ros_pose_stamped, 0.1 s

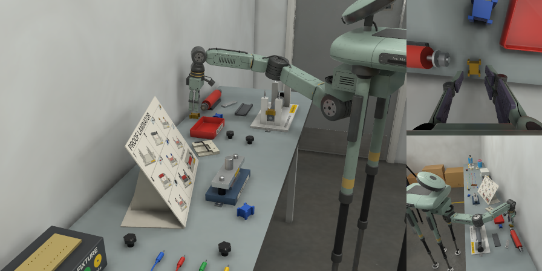R 872 142 66, 12 1 -99, -42 91 -4, 45. Base. Camera -362 1529 735, 59 -69 -41, -77 -64 -3
pose: {position: {x: 0.8723, y: 0.1420, z: 0.0661}, orientation: {x: -0.217, y: 0.974, z: -0.006, w: 0.059}}
gripper: {position: 0.0453}
base: {forward: 0.0000, left: 0.0000, turn_left: 0.000}

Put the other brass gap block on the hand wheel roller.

pose: {position: {x: 0.8730, y: 0.1432, z: 0.0602}, orientation: {x: -0.217, y: 0.975, z: -0.003, w: 0.041}}
base: {forward: -0.0002, left: 0.0001, turn_left: 0.000}
